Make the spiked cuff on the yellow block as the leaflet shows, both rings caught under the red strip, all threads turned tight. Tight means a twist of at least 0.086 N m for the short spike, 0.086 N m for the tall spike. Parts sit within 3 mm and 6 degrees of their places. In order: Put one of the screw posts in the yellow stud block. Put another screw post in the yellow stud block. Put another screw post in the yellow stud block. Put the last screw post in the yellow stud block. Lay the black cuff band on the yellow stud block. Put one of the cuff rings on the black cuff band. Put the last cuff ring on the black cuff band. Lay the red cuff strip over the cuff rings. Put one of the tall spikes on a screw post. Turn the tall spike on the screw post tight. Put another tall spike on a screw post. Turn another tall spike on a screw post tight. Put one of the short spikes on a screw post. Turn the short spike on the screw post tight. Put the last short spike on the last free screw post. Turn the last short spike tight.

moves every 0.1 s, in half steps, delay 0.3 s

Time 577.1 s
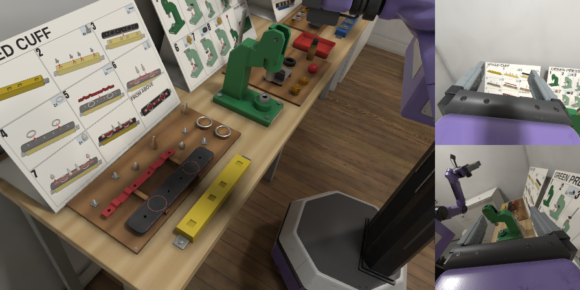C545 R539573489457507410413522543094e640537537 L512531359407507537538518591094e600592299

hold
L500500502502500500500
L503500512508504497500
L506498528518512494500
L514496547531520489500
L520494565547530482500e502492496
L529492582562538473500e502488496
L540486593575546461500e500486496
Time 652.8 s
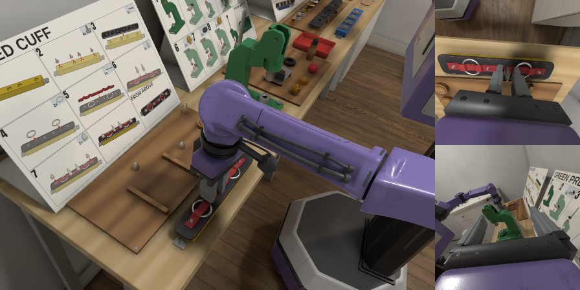C545 R539573489457507410413522543094e639537537 L512632348499600500438499421022e582568302

hold
hold
hold
L500500500500546500500
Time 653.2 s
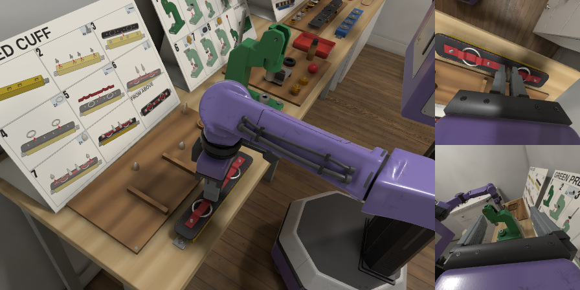C545 R539573489457507410413522543094e639537537 L512632348499600500465500406014e582568302

L500500500500592500500
L500500500500626498500
L500500500500634498500
L500500500500636500500
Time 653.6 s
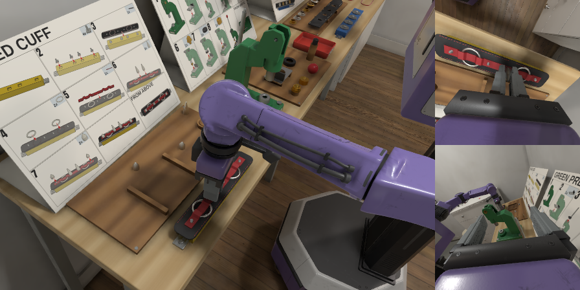C545 R539573489457507410413522543094e639537537 L512632348499600499464499407014e582568302

L500500500500636500500
L502500500500636500500
L502500500500636500500
L502500500500636500500
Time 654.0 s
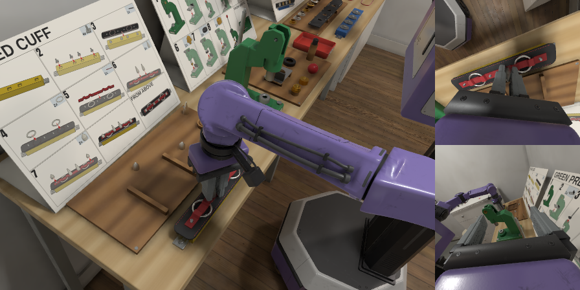C545 R539573489457507410413522543094e639537537 L512632348500600500406500465014e582568302

L502500500500638500500
L502500500500638500500
L502500500500636500500
L502500500500636500500
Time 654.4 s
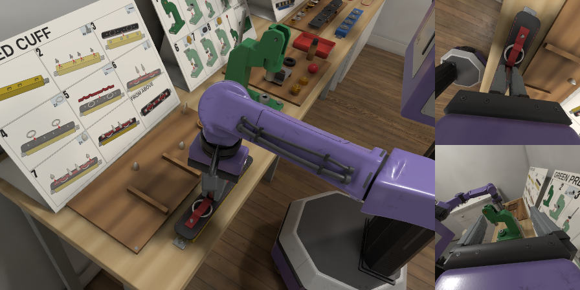C545 R538573489457507410413522543094e639537537 L512632348499600500411499545014e582568302

L502500500500636500500
L502500500500636500500
L502500500500636500500
L502500498498636500500
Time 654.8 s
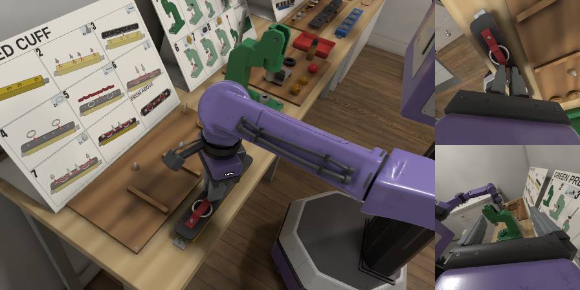C545 R538573489457507410413522543094e639537537 L512632349500600501474499597014e582568302

L502500498498636500500
L500500498500636500500
L500500500500636498500
L500500500500636498500
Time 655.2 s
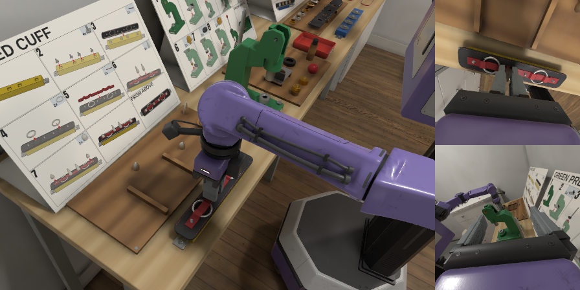C545 R539573489457507410413522543094e639537537 L512632349500600501554500584014e582568302

L500500500500636500500
L500500500500636500500
L500500498500638500500
L500500498500638500500
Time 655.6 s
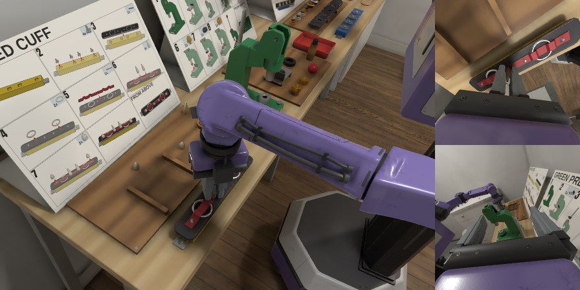C545 R539573489457507410413522543094e639537537 L512632348501600500599499517014e581568302

L500500500500636500500
L500500500500636500500
L500500500500628500500
L502500500500590500500
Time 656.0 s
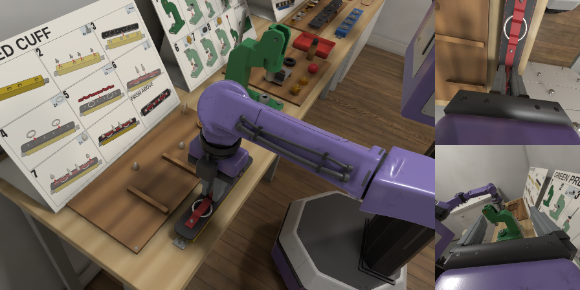C545 R539573489457507410413522543094e639537537 L512632348500600500578500438014e581568302

L502500500500546500500
hold
hold
hold
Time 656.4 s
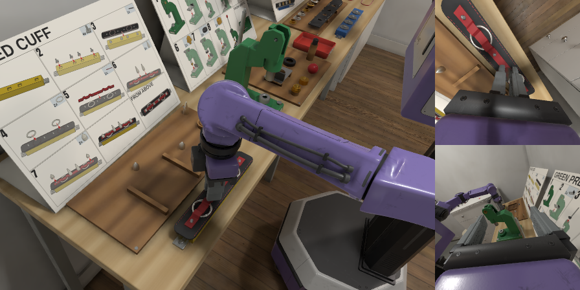C545 R539573489457507410413522543094e639537537 L512632348500600500515500401014e582568302

L500500500500500500510
L500500500500500500508
hold
hold
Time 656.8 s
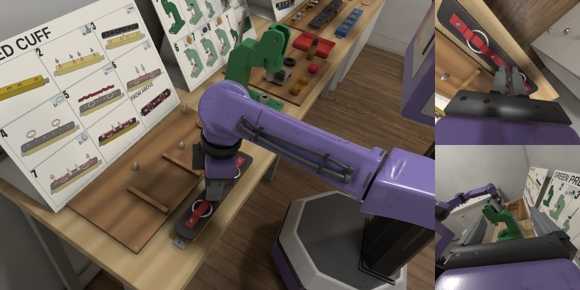C545 R539573489457507410413522543094e639537537 L512632348500600500509500400014e582568302

L500500500500492500500
L500498500500454500500
L500498500500410500500
L500498500500378500500
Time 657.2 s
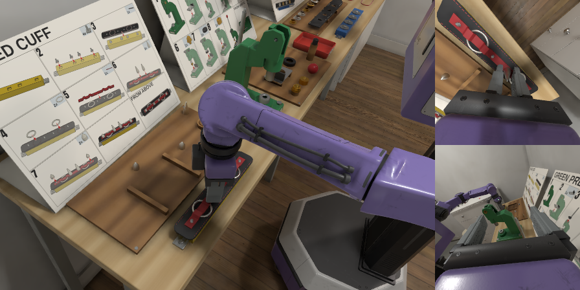C545 R539573489457507410413522543094e639537537 L512633348500600500509500400022e582568302

L500498500500366500500
L500500500500364500500
L500500500500364500500
L500500500500364500500
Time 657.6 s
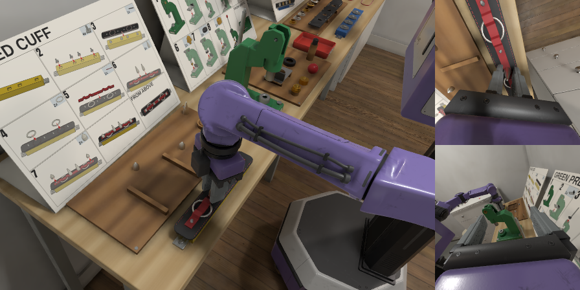C545 R539573489457507410413522543094e639537537 L512632348500600500558500419022e582568302

L500500500500364500500
L502500500500364500500
L502500500500364500500
L500500500500364500500
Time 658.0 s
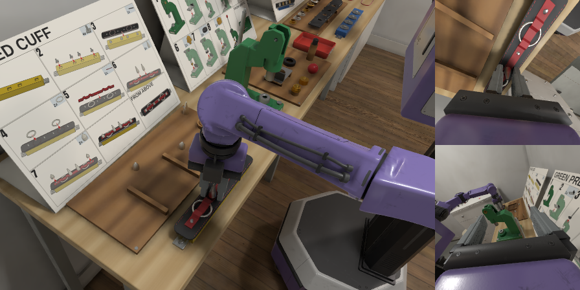C545 R539573489457507410413522543094e639537537 L512632348500600500599500489022e581568302

L500500500500364500500
L500498500500364500500
L500498500500364500500
L500500500500364500500
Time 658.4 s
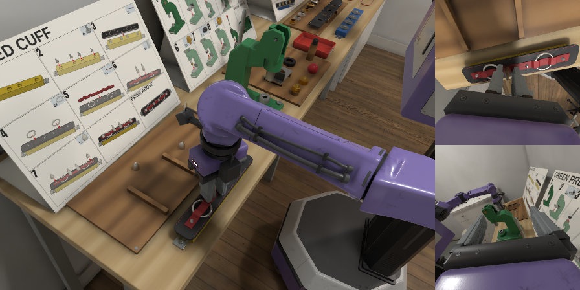C545 R539573489457507410413522543094e639537537 L512632348501600500575500566022e581568302

L500500500500364500500
L500500500500362500500
L500500500500362500500
L500500500500364500500
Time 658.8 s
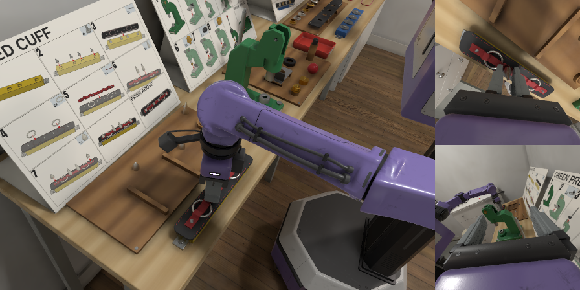C545 R539573489457507410413522543094e639537537 L512632348500600501502499600022e582568302

L500500500500364500500
L500500500500364500500
L500500500500364500500
L500500500500364500500
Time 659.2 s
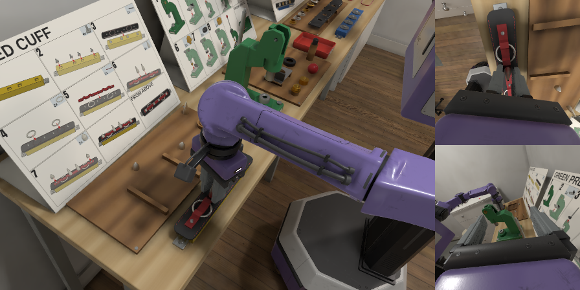C545 R539573489457507410413522543094e639537537 L512632348500600501427499568022e582568302

L500500500500364498500
L500500500500364498500
L500498500500364500500
L502498500500364500500
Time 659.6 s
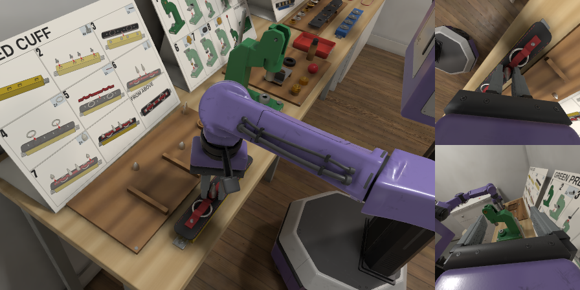C545 R539573489457507410413522543094e639537537 L512632348499600500400499492022e582568302

L502500500500372500500
L502500500500410500500
L500500500500454500478
hold
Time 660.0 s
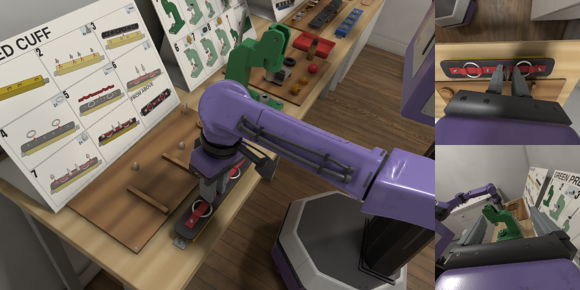C545 R539573489457507410413522543094e639537537 L512632348499600500439499421022e582568302

hold
hold
hold
hold
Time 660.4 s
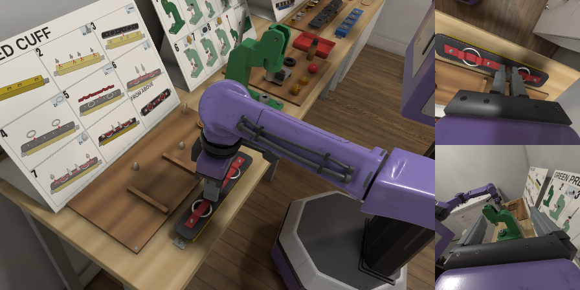C545 R539573489457507410413522543094e639537537 L512632348500600500465500406014e582568302

L500500500500546500500
L500500500500592500500
L500500500500626500500
L500500500500634500500
L500500500500636500500
L500500500500636500500
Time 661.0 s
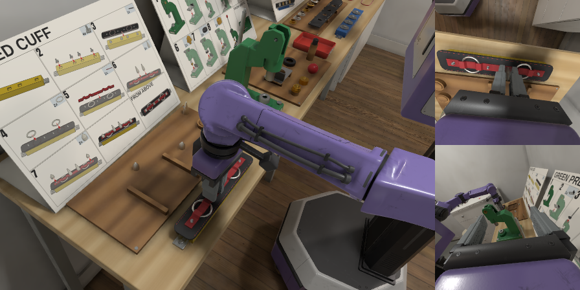C545 R539573489457507410413522543094e639537537 L512632348500600500436500423014e582568302

L500500500500636500500
L500500500500636500500
L502500500500636500500
L502500500500636500500
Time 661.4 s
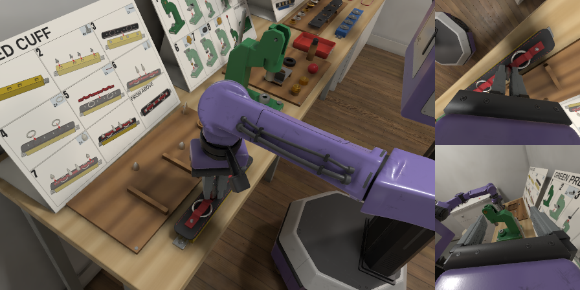C545 R539573489457507410413522543094e639537537 L512632348500600500400500495014e582568302

L502500500500636500500
L502500500500636500500
L502500500500636500500
L502500500500636500500
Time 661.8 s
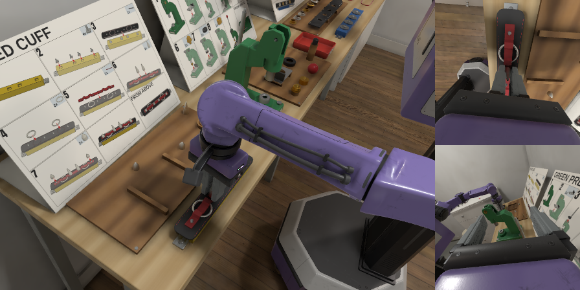C545 R538573489457507410413522543094e639537537 L512632348500600501429500571014e582568302

L502500500500636500500
L502500500500636500500
L502500498500636500500
L502500498500636500500
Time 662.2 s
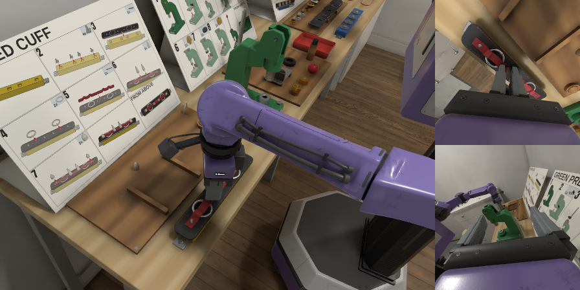C545 R539573489457507410413522543094e639537537 L512632349500600500505500600014e582568302

L500500498500636500500
L500500500500636500500
L500500500500636500500
L500500500500636500500
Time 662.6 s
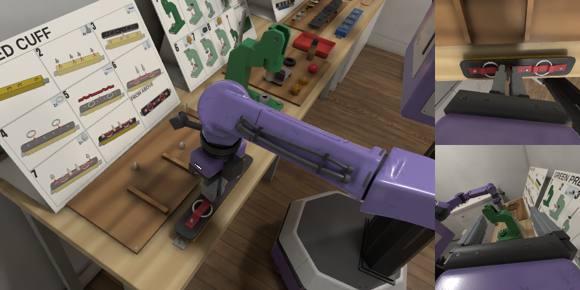C545 R539573489457507410413522543094e639537537 L512632348500600500577500564014e582568302

L500500498500636500500
L500500498500636500500
L500500498500636500500
L500500500500636500500
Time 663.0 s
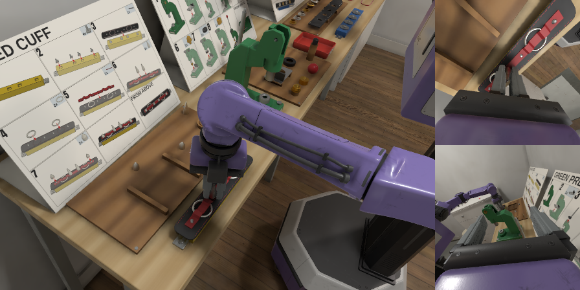C545 R539573489457507410413522543094e639537537 L512632348500600500599500486014e581568302

L500500500500636500500
L500500500498628500500
L500500500498590500500
L500500500500546500500
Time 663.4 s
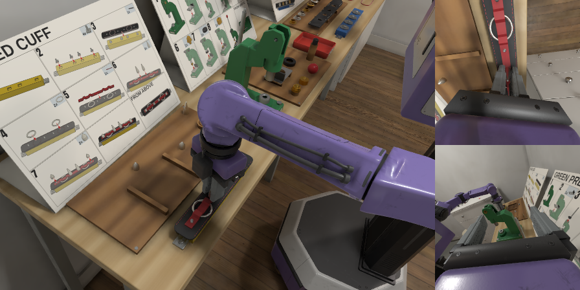C545 R539573489457507410413522543094e639537537 L512632348500600500565500424014e582568302

hold
hold
hold
L500500500500500500510
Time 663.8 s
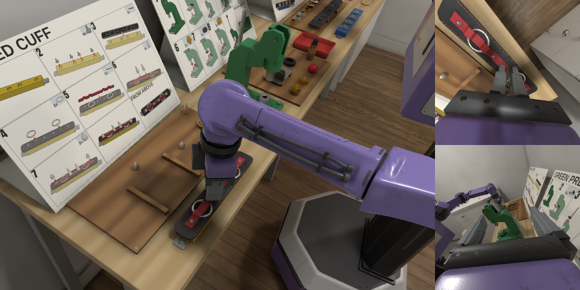C545 R539573489457507410413522543094e639537537 L512632348500600500510500401014e581568302

L500500500500500500508
hold
hold
L500500500500492500500
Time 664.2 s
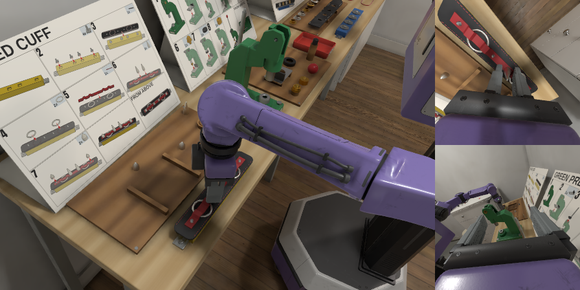C545 R539573489457507410413522543094e639537537 L512632348500600500510500400024e581568302

L500500500500454500500
L500500500500410500500
L502498500498378500500
L502498500500368500500
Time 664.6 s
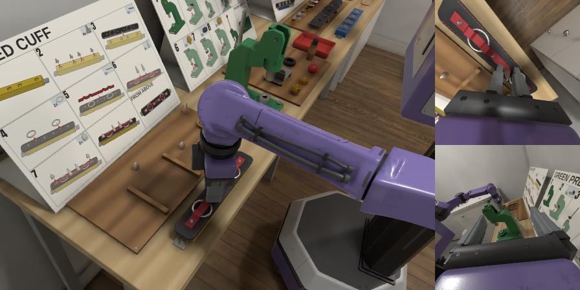C545 R539573489457507410413522543094e639537537 L512632348500600500513500401022e581568302

L500498500500364500500
L500500500500364500500
L500500500500364500500
L500500500500364500500
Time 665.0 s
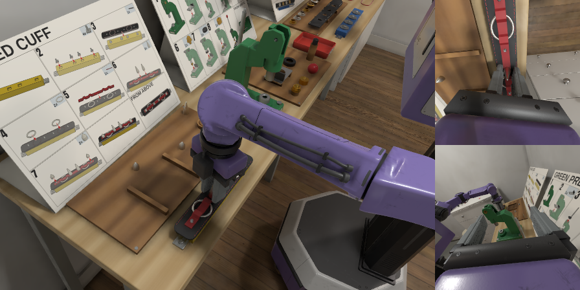C545 R539573489457507410413522543094e639537537 L512632348500600500574500433022e581568302

L500500500500364500500
L500500500500364500500
L500500500500364500500
L500500500500364500500
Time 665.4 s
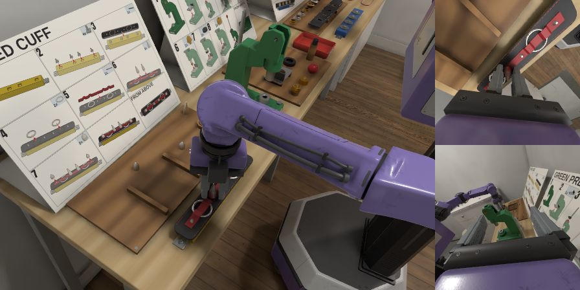C545 R539573489457507410413522543094e639537537 L512632348501600500599499510022e581568302

L500500500500364500500
L500500500500364500500
L500500500500364500500
L500500500500364500500
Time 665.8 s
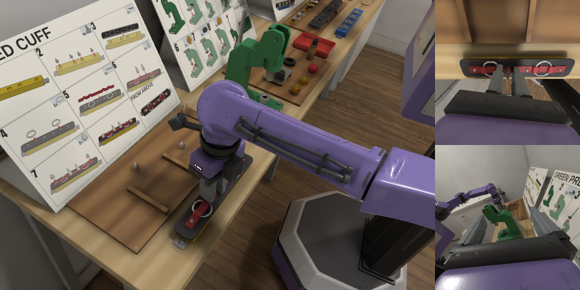C545 R539573489457507410413522543094e639537537 L512632348501600500559499580022e581568302

L500500500500364500500
L500500500500364500500
L500500500500364500500
L502500500500364498500
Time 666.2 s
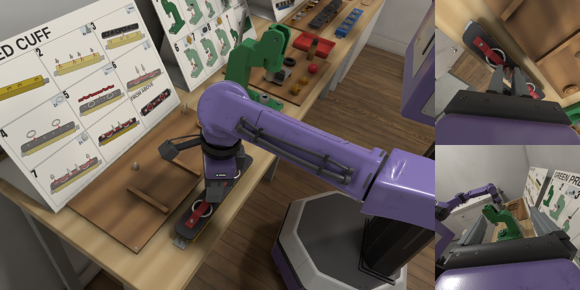C545 R539573489457507410413522543094e639537537 L512632348500600501480499598022e582568302

L502498502500364498500
L500498502500364498500
L500500500498364500500
L500500500500364500500
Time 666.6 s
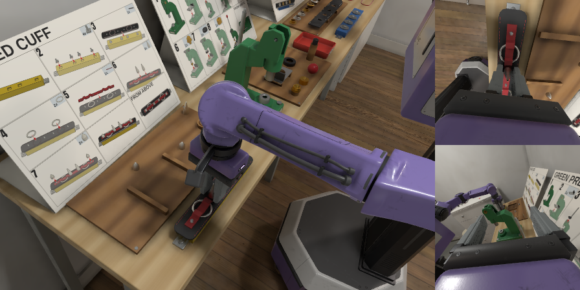C545 R539573489457507410413522543094e639537537 L512632348500600501414499552022e582568302

L500500500500364500500
L500500500500364500500
L500500500500364500500
L500500500500372500500
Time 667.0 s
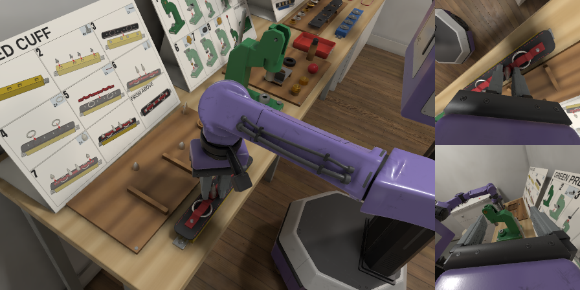C545 R539573489457507410413522543094e639537537 L512632348500600500402500481022e582568302

L500500500500410500500
L502500500500454500478
hold
hold
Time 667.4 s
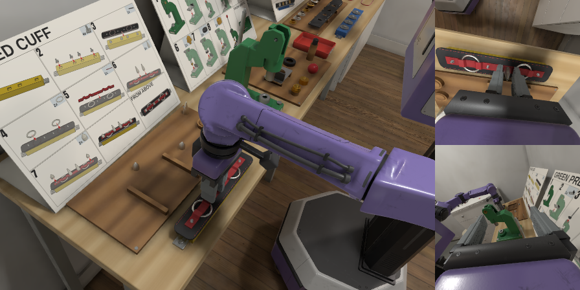C545 R539573489457507410413522543094e639537537 L512632348499600500454499411022e582568302

L500500500
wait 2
L500500500500546500500
L500500500500592500500
L500500500500626500500
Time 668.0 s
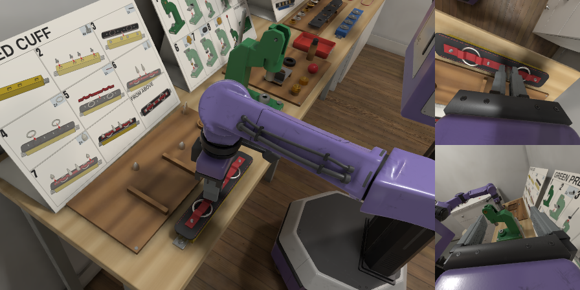C545 R539573489457507410413522543094e639537537 L512632348499600500465499406014e582568302

L500500500500634500500
L502500500500636500500
L502500500500636500500
L502500500500636500500
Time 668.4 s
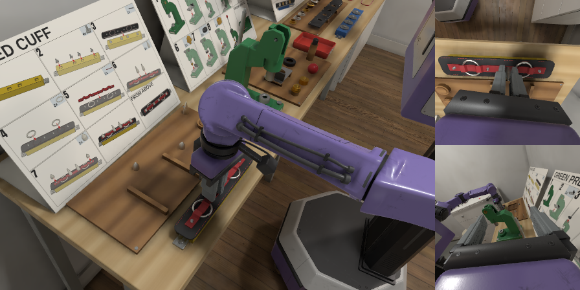C545 R539573489457507410413522543094e639537537 L512632348499600500436499423014e582568302

L502500500498636500500
L502500500498636500500
L502500500498636500500
L500500500500636498500
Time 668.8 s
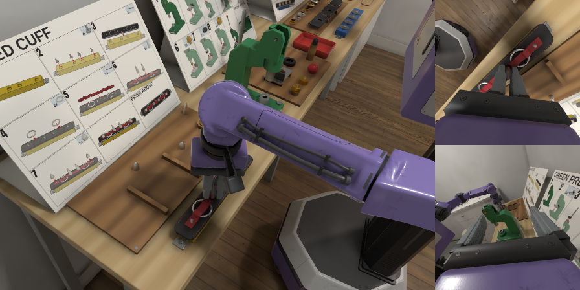C545 R538573489457507410413522543094e639537537 L512632348499600501400499505014e582569302

L500500500500636498500
L502500498500636500500
L502500498500636500500
L502500498500636500500
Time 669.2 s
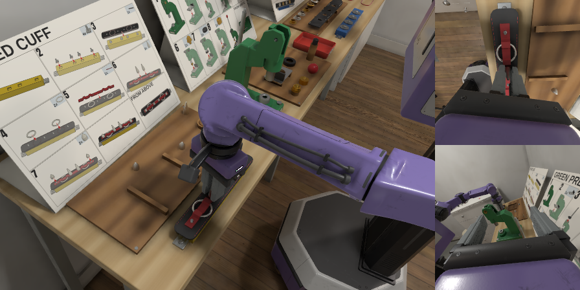C545 R539573489457507410413522543094e639537537 L512632349499600500429499570014e582568302

L500500498500638500500
L500500498500638500500
L500500498500636500500
L500500500500636500500
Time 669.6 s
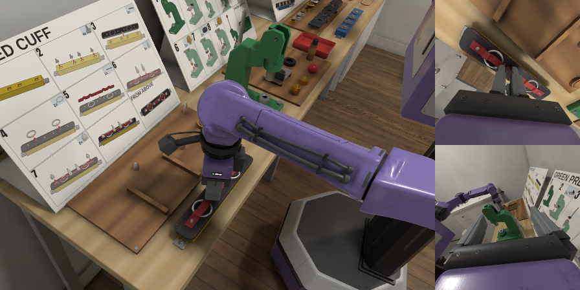C545 R539573489457507410413522543094e639537537 L512632349500600500515499599014e582568302

L500500500500636500500
L500500500500636500500
L500500498500636500500
L500500498500636500500
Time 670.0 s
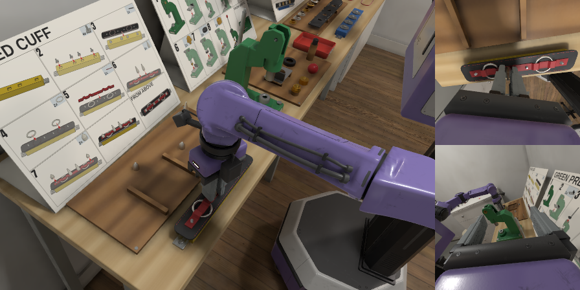C545 R539573489457507410413522543094e639537537 L512632348501600500583499555014e581568302

L500500500500636500500
L500500500500636500500
L500500500500636500500
L500500500500636500500
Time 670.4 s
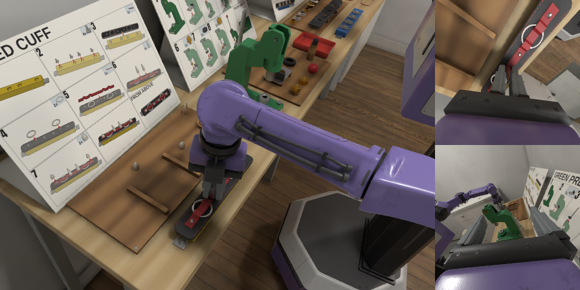C545 R539573489457507410413522543094e639537537 L512632348501600500597499476014e581568302

L500500500500630500500
L500500500500590500500
L500500500502546500500
hold
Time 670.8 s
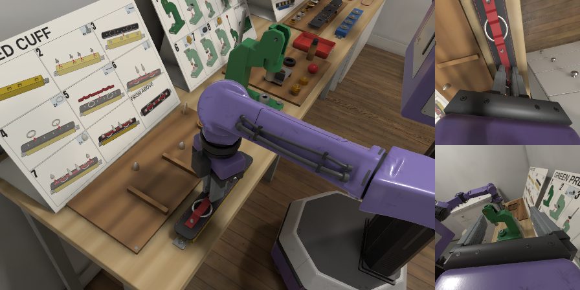C545 R539573489457507410413522543094e639537537 L512632348500600499556499417014e581568302

hold
hold
L500500500500500500510
L500500500500500500508
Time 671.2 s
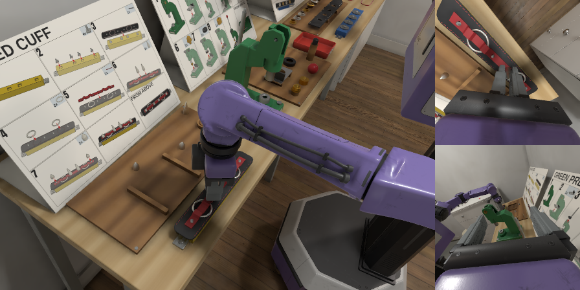C545 R539573489457507410413522543094e639537537 L512632348500600500509500400014e581568302

hold
hold
L500500500500492500500
L500498500500456500500
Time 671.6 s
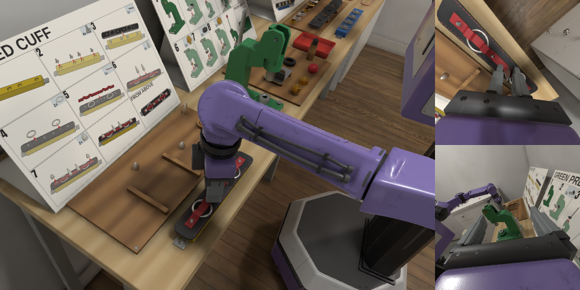C545 R539573489457507410413522543094e639537537 L512632348500600500509500400022e581568302

L500498500500414500500
L500498500500384500500
L502500500500374500500
L502500500500372500500
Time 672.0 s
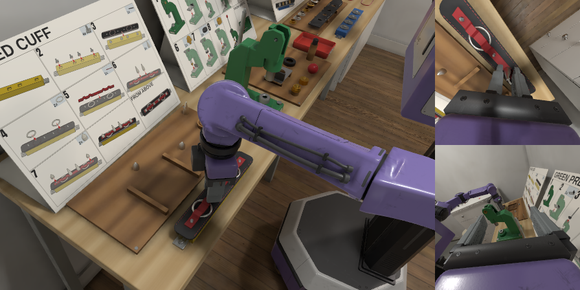C545 R539573489457507410413522543094e639537537 L512632348500600500523500403022e581568302

L500500500500378500500
L500498500500414500500
L500498500500456500478
hold
